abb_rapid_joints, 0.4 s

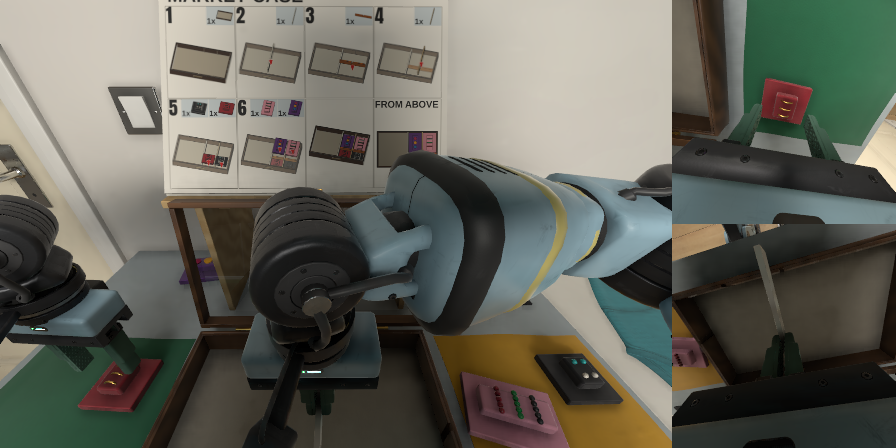R joints 136 11 -85 113 -77 92 -77, 367 19 102, 0 -1 -100, 0 100 -1, 5. L joints 132 69 -90 123 -83 95 -128, 428 322 68, -1 1 -100, 5 100 1, 60. Torso joints 291. Base. Head 0 32. Camera 238 0 414, 85 0 -53, 0 -100 0
T_ROB_R: MoveAbsJ [135.7,10.9,-85.3,113.3,-76.7,92.1,-77.1], vmax, fine, tool0;
T_ROB_R: g_MoveTo 4.8;
T_ROB_L: MoveAbsJ [132.3,69.2,-89.7,123.4,-83.3,95.4,-128.2], vmax, fine, tool0;
T_ROB_L: g_MoveTo 59.8;
Set_torso [291.3];
Set_base [0.0,0.0,0.0];
Set_head [0.0,32.1];

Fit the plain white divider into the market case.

T_ROB_R: MoveAbsJ [133.9,8.1,-87.0,111.1,-79.6,90.5,-77.0], vmax, fine, tool0;
T_ROB_R: g_MoveTo 0.0;
T_ROB_L: MoveAbsJ [132.3,69.3,-89.6,123.4,-83.3,95.4,-128.2], vmax, fine, tool0;
Set_base [-0.1,0.0,0.0];
Set_head [-0.1,32.2];
